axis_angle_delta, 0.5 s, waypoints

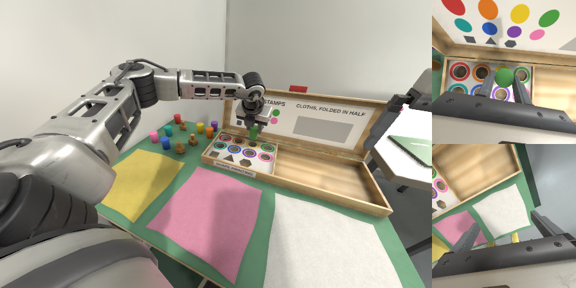R 452 -112 249, 0 0 -100, 0 -100 0, 110. L 606 223 114, 50 4 -87, 8 -100 0, 37. Base. Head 36 36. Camera 111 51 402, 65 48 -59, 59 -81 0

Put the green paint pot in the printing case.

right position: 0.0 0.0 0.0
left position: 2.2 -6.3 -2.0; rotation: -0.06 -0.05 -1.00 4.3; gripper: 3.2
base: 0.0 0.0 0.0
head: -0.1 0.1
